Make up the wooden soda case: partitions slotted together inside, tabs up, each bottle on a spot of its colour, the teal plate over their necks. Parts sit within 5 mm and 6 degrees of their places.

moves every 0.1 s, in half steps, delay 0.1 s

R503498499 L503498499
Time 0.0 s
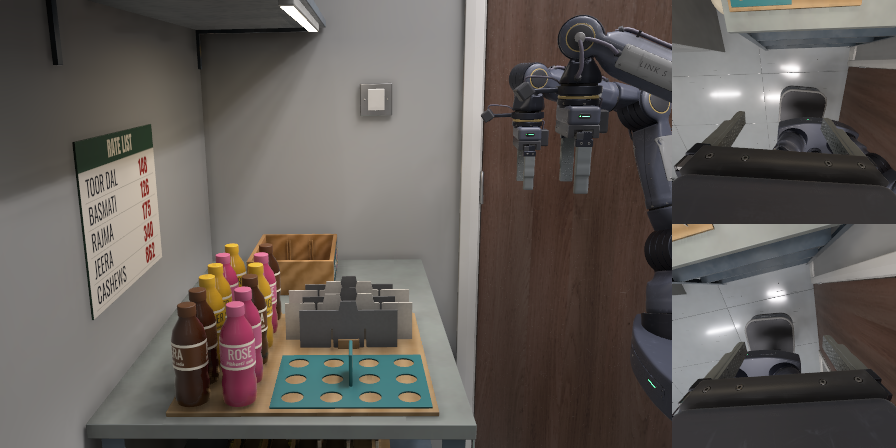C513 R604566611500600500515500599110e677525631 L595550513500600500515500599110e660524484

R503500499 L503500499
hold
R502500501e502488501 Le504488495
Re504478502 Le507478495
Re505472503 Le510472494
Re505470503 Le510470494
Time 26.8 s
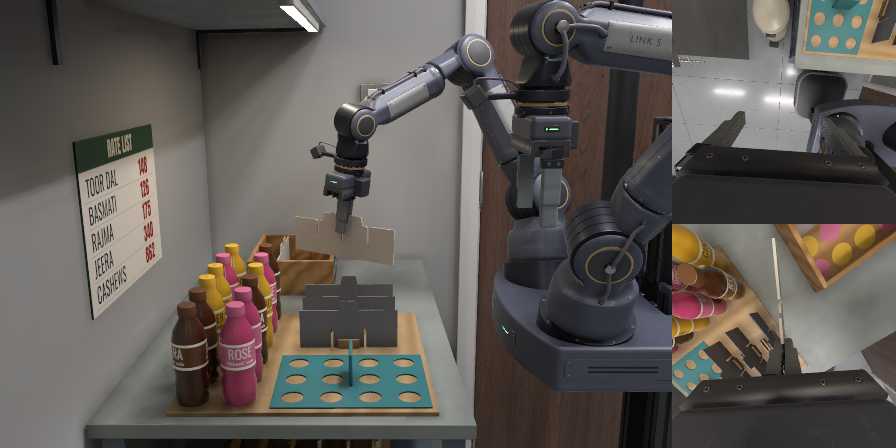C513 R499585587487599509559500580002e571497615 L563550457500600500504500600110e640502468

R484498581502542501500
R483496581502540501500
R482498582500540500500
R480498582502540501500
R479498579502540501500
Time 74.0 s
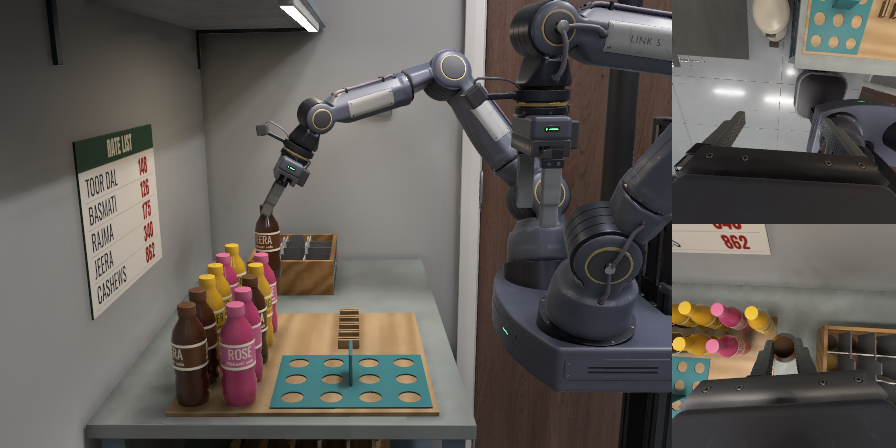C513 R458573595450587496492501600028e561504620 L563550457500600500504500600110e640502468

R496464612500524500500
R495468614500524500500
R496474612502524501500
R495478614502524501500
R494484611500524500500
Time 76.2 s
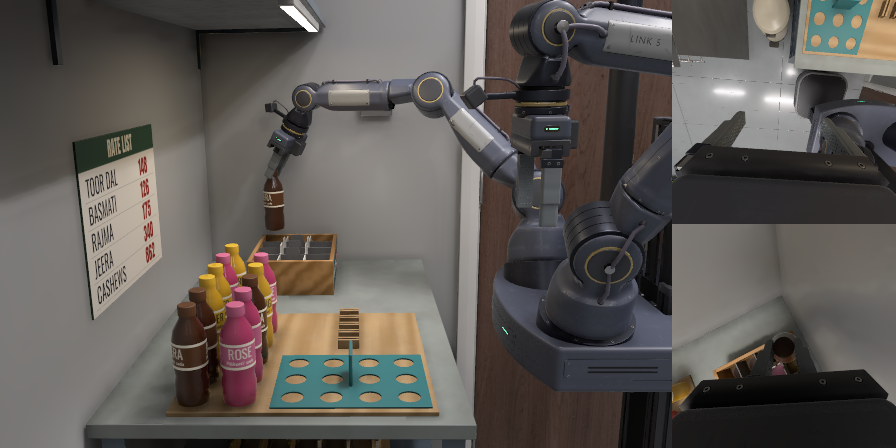C513 R454568672455587521542500591028e556516636 L563550458500600500504500600110e640502468

R504496497
hold
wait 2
R503512499500498500500
R504528497e501506512
R504542497e501506512
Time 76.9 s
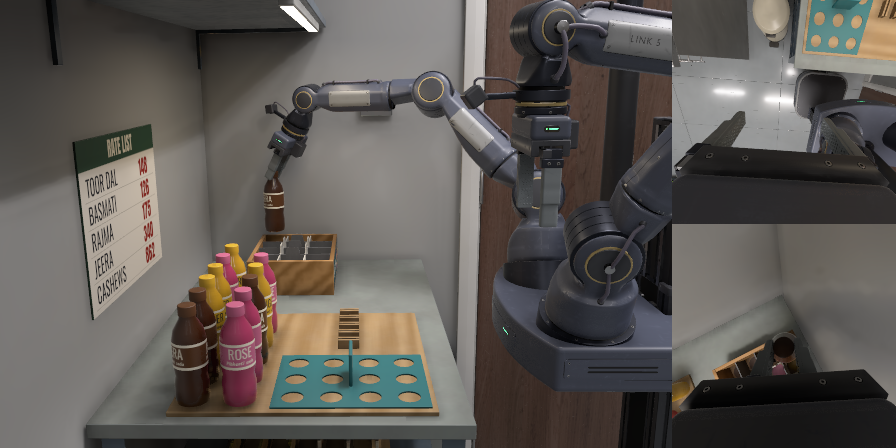C513 R454571671455587520541500591028e556516637 L563550458500600500504500600110e640502468

R503546499
R503554499
R504564500
R504560500
R503554499
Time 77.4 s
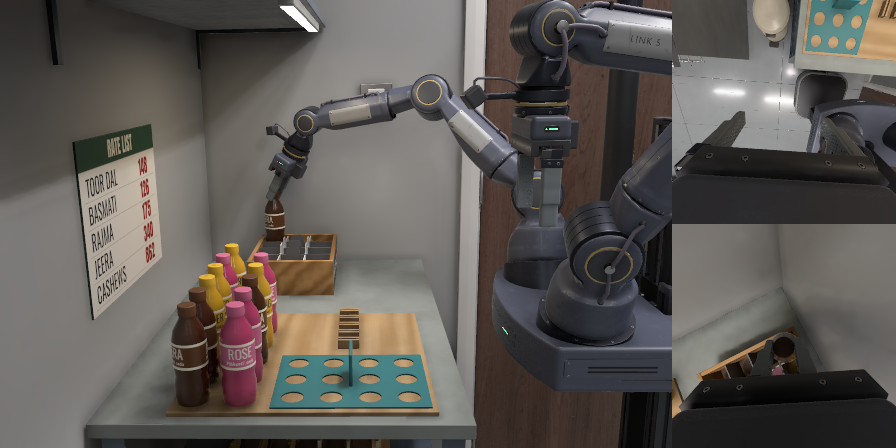C513 R455586672455587520541500591028e555518639 L563550458500600500504500600110e640502468

R503538499
R503528499500500500517
hold
R503504499
hold
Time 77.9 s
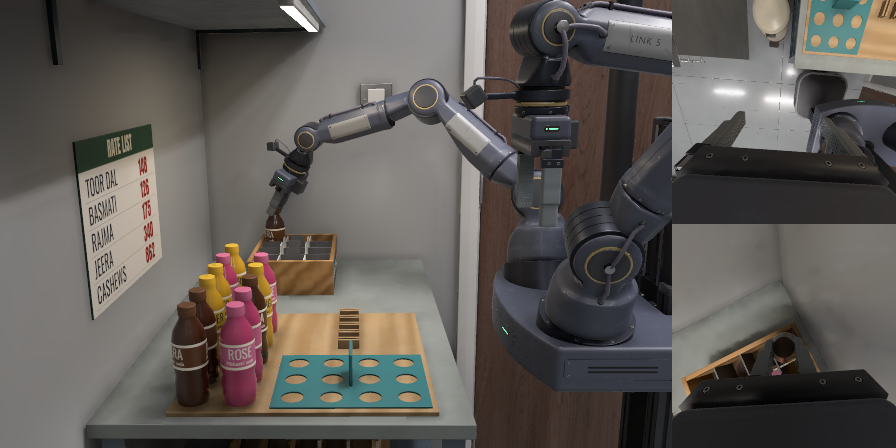C513 R455593671455587520541500591028e554520639 L563550458500600500504500600110e640502468

hold
hold
hold
hold
R503474499
R502450496
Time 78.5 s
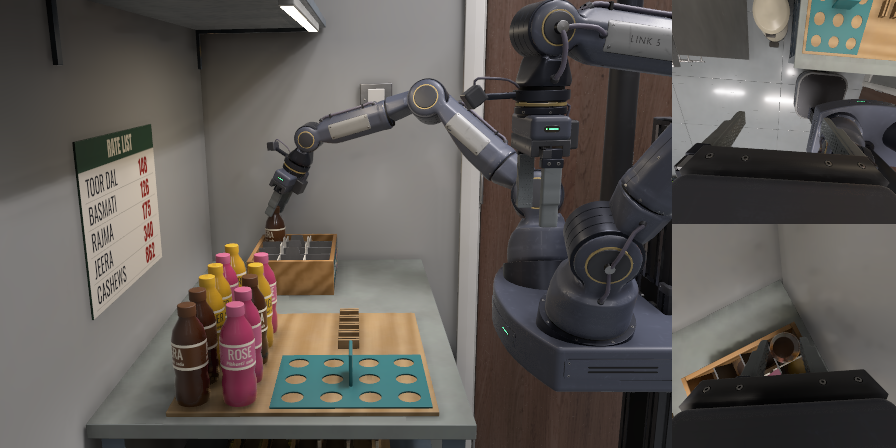C513 R455591671455587520541500591045e554520639 L563550458500600500504500600110e640502468

R502436483
R504444464
R505460436499496497500
R506478411497490496500
R506488392498482495500
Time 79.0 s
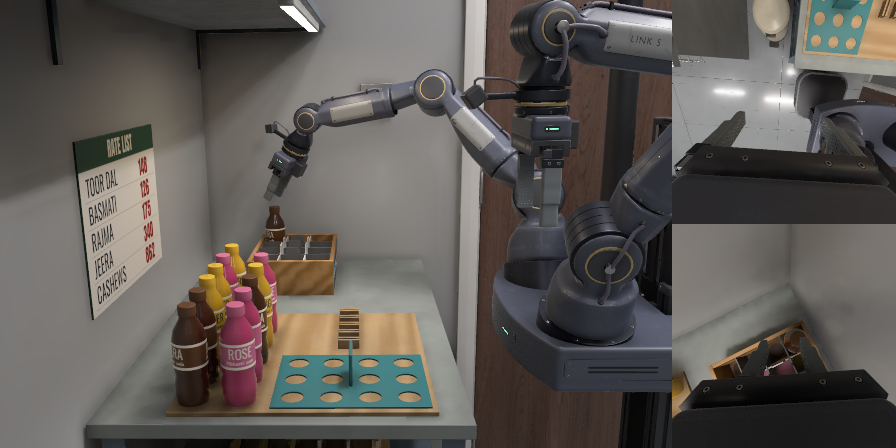C513 R455580660455588518538500592045e557514634 L563550458500600500504500600110e640502468

R508494384496478494500
R507496381497476492500
R507498385497476492500
R507498381498474490500
R509496382498474490500
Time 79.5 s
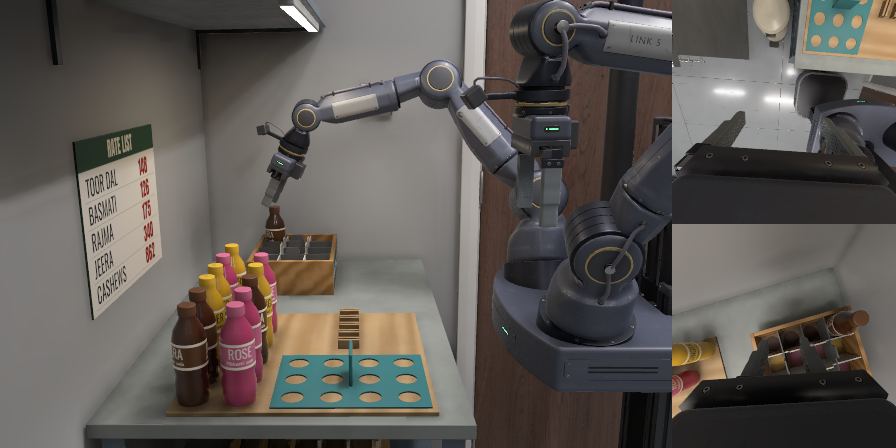C513 R456579630459591508519500598045e557510627 L563550458500600500504500600110e640502468

R509496382500476491500
R508496384499476493500
R507496381499474493500
R508496384500476491500
R507496385500476491500
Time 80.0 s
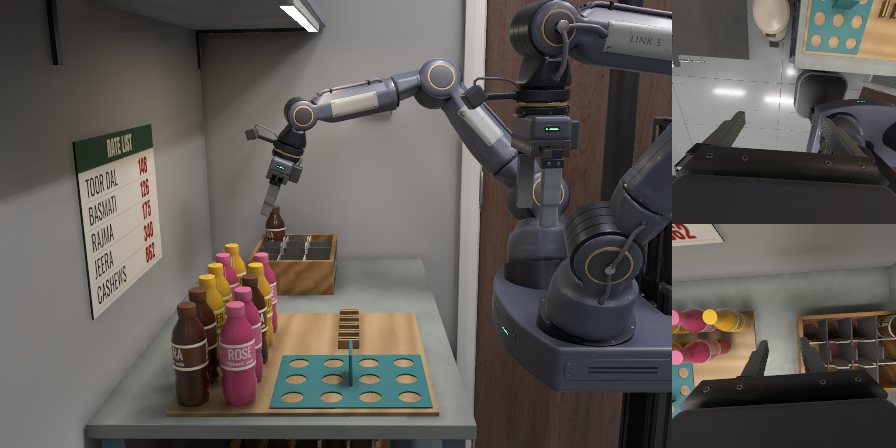C513 R458578599465594499497500600045e553510617 L563550457500600500504500600110e640502468

R507496385500476491500
R508498384500474491500
R508498384502476492500e470524452
R509496386501478494500
R508498393501482494500
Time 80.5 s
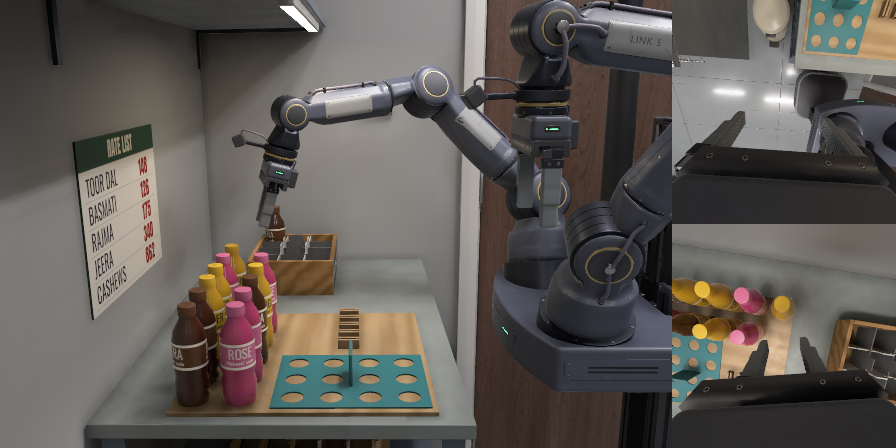C513 R459578570473596494476500597045e546515605 L563550457500600500504500600110e640502468

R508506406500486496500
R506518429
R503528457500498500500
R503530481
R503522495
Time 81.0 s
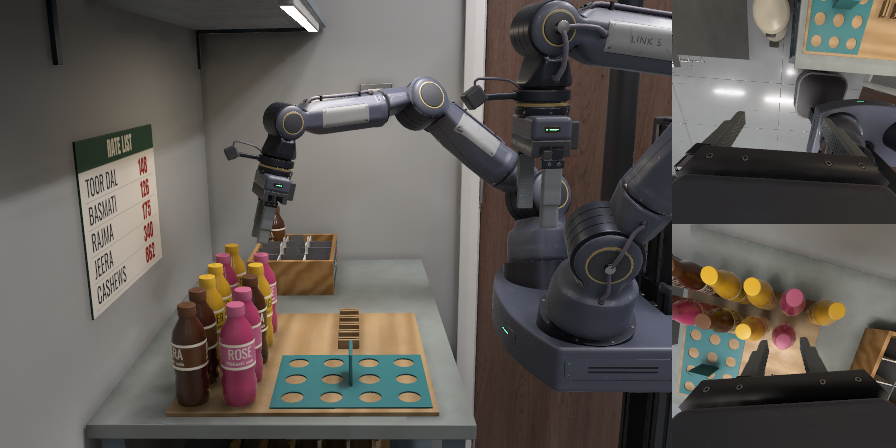C513 R460583553476597492470500595045e542520595 L563550457500600500504500600110e640502468

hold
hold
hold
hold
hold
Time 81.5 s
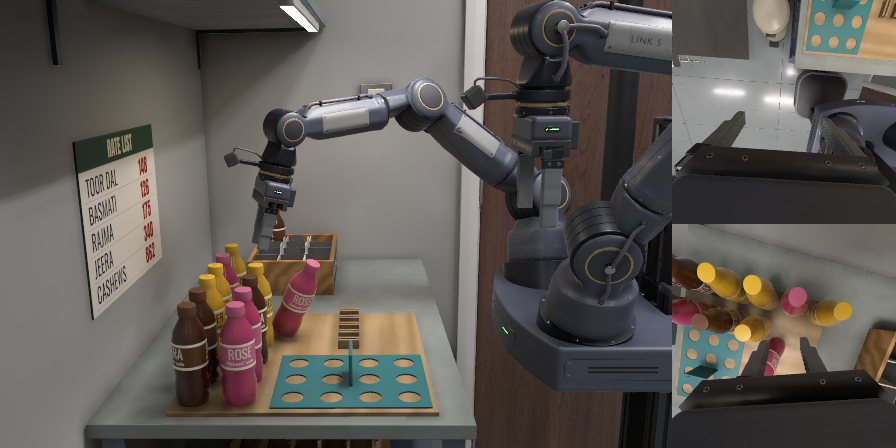C513 R460584553476597492470500595045e542520595 L563550457500600500504500600110e640502468

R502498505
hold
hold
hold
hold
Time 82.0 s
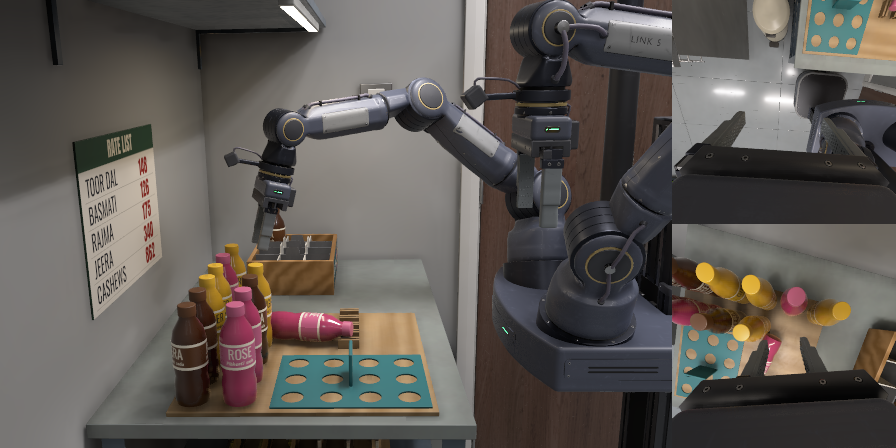C513 R460584554476597492470500595045e542520596 L563550457500600500504500600110e640502468

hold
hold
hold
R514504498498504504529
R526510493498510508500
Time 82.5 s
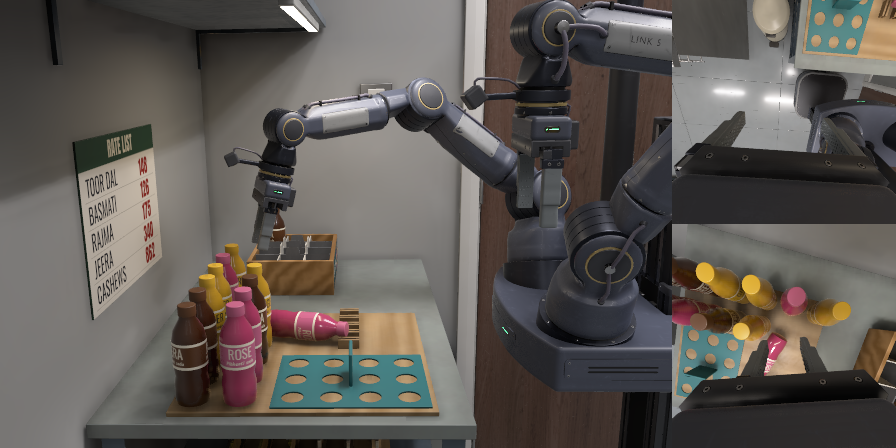C513 R460585553475597492471500596045e543519596 L563550457500600500504500600110e640502468

R532516489497520516500
R533520487495526520500
R532524489496528522500
R532528489496530522500
R532530489497530523500
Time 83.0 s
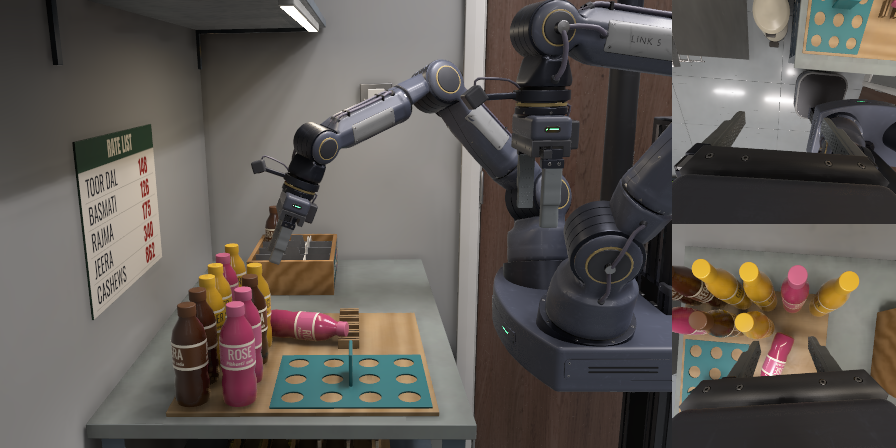C513 R468590550458591497492500600074e553509593 L563550457500600500504500600110e640502468

R534530490500530522500
R534530490500530522500
R533530492500530522500
R534530490502532523500
R534530490505532522500
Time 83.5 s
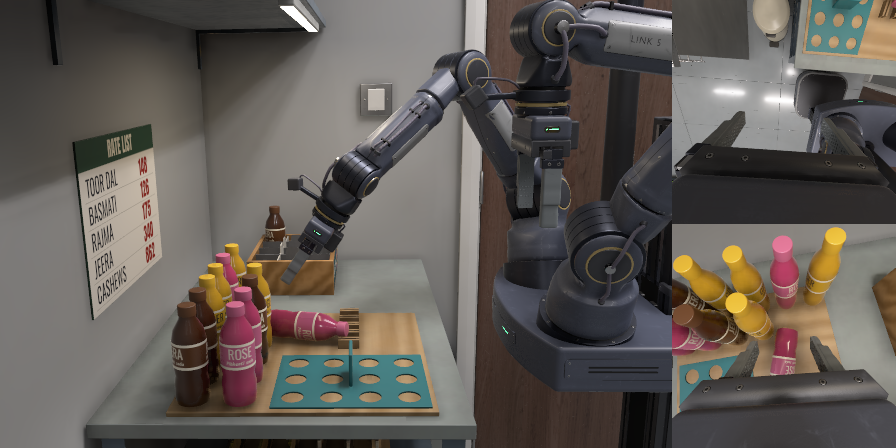C513 R476599547442580511518500598074e564505575 L563550457500600500504500600110e640502468

R534532490506526521500
R533536492504520515500
R522536495503512508500e516524450
R513534500
R505522503500502500500
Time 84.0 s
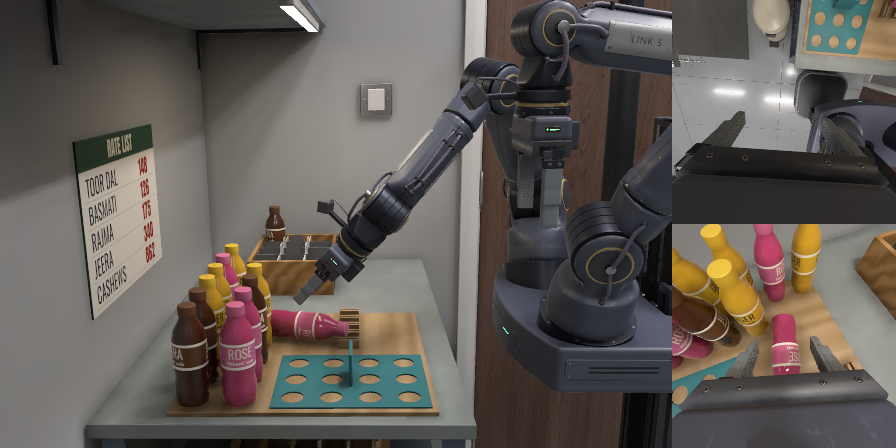C513 R482608545436573523533500594074e570511557 L563550457500600500504500600110e640502468

hold
hold
R502498501
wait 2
R502518501
R503538499
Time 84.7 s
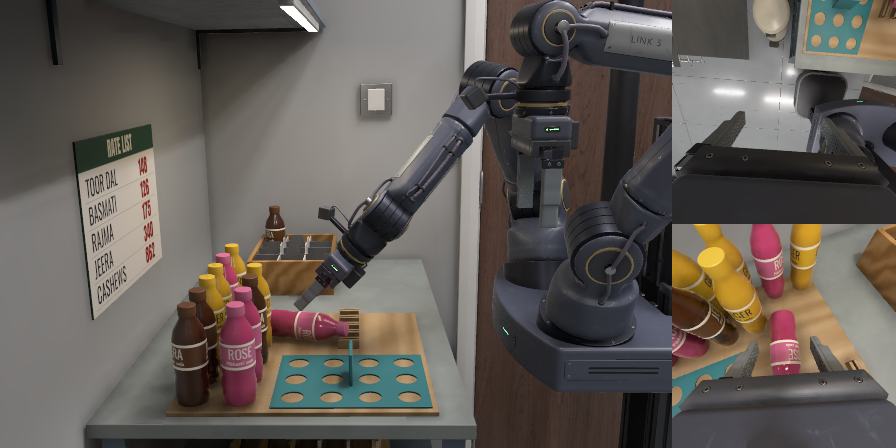C513 R482610545436573523533500594074e570512556 L563550457500600500504500600110e640502468

R503552499
R502552501
R501548503499498502500
R502540501
R502522501
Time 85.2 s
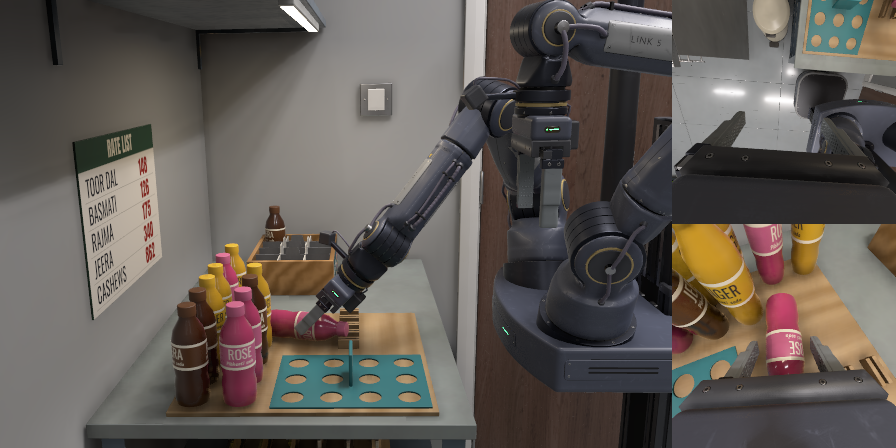C513 R482623544435573522532500595074e569521547 L563550457500600500504500600110e640502468

hold
hold
R503498504500500500494
hold
hold
hold
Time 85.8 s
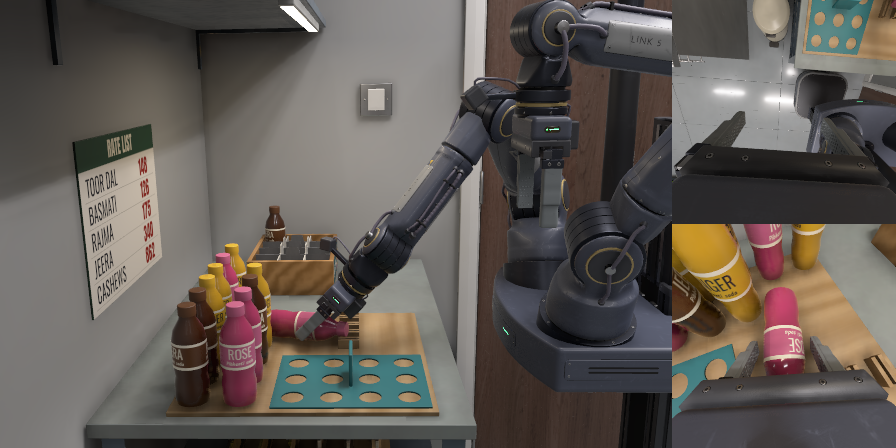C513 R482624544435573522532500595068e569521547 L563550457500600500504500600110e640502468

R502500501500500500494
hold
R501498503500500500494
R501498503
R501498503500500500494
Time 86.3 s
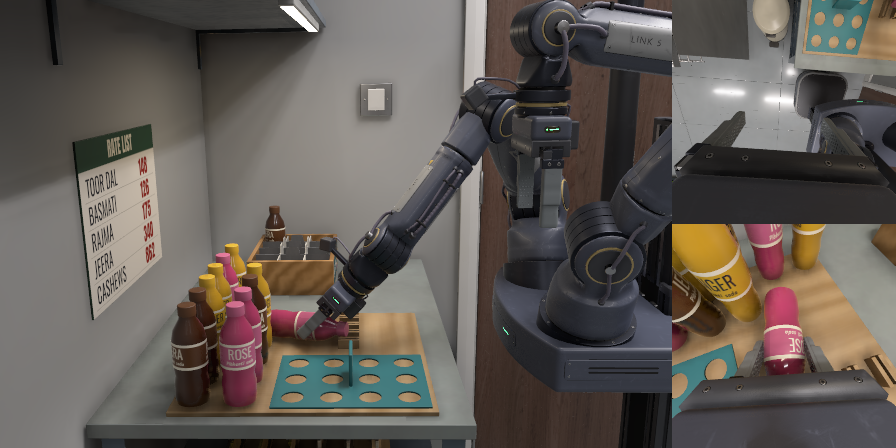C513 R482624545435573522532500595056e569521547 L563550457500600500504500600110e640502468

hold
R502498501500500500494
hold
R502498501500500500494
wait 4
R501498498
hold
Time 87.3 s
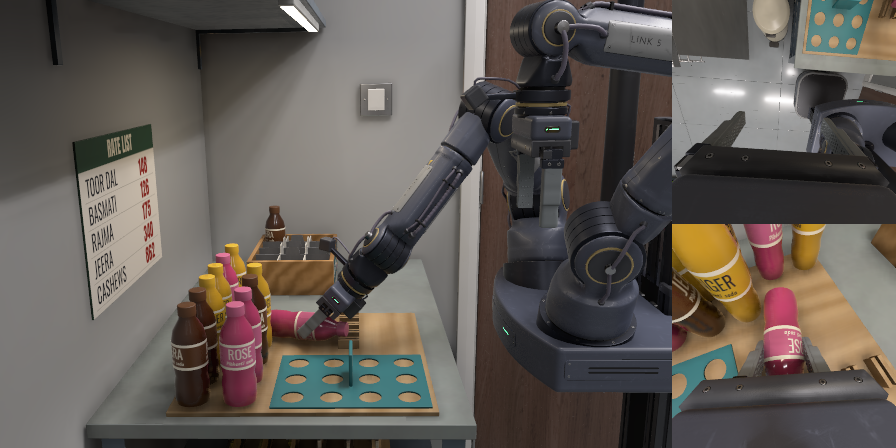C513 R482624545435573522532499595050e568521547 L563550457500600500504500600110e640502468

hold
hold
R503478504
R505458507
R510444521498500499500
R516444535496500494500
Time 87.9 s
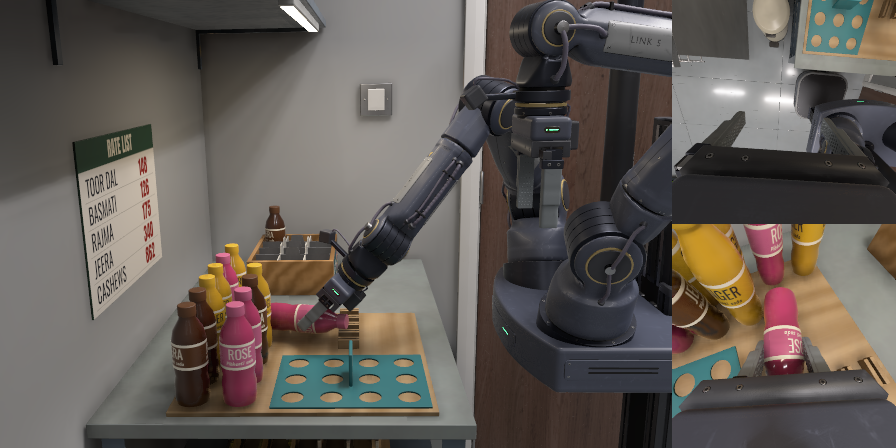C513 R483617546436574522532500595050e570516551 L563550457500600500504500600110e640502468

R521454544494498481500
R525464548492498471500
R528474547488496465500
R528478538489496463500
R529478532490496462500
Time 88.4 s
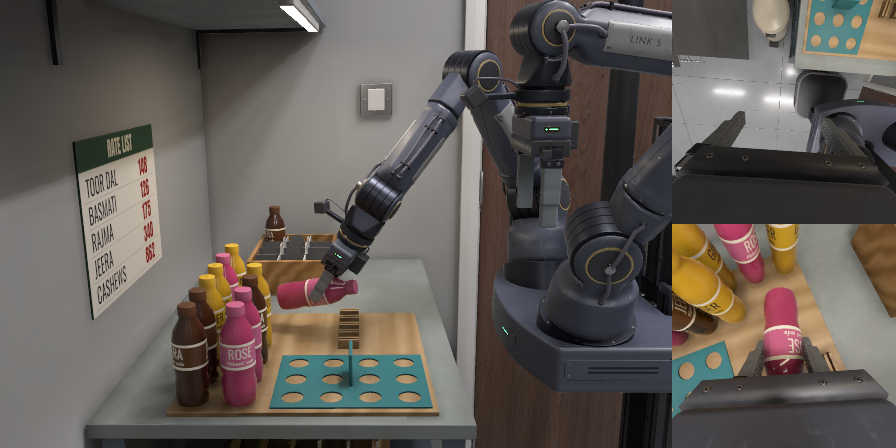C513 R489609556455588514530500595050e563504579 L563550457500600500504500600110e640502468

R529478528488494461500
R531478524488494461500
R532480520488496461500
R534480517488496461500
R535480515490494462500
